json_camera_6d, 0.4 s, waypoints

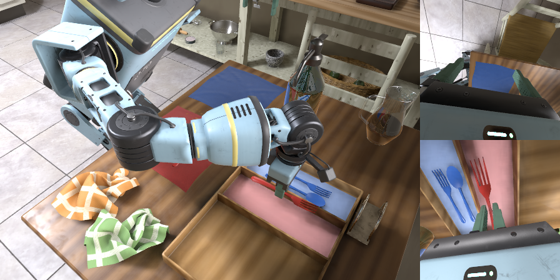R 171 118 739, 0 71 70, -58 57 -58, 13. L 180 -485 1138, 0 70 71, 79 44 -43, 110. Base. Camera 1446, 0 -71 -71
{"right": {"position": [0.171, 0.118, 0.739], "rotation": [0.817, 0.405, -0.411, -0.577, 0.574, -0.581], "gripper": 0.013}, "left": {"position": [0.180, -0.485, 1.138], "rotation": [0.616, -0.561, 0.553, 0.787, 0.437, -0.435], "gripper": 0.110}, "base": [0.000, 0.000, 0.000]}

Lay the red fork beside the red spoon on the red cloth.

{"right": {"position": [0.102, 0.070, 0.778], "rotation": [0.992, 0.092, -0.087, -0.127, 0.700, -0.703], "gripper": 0.010}, "left": {"position": [0.179, -0.485, 1.138], "rotation": [0.618, -0.561, 0.551, 0.786, 0.440, -0.435], "gripper": 0.110}, "base": [0.000, 0.000, 0.000]}
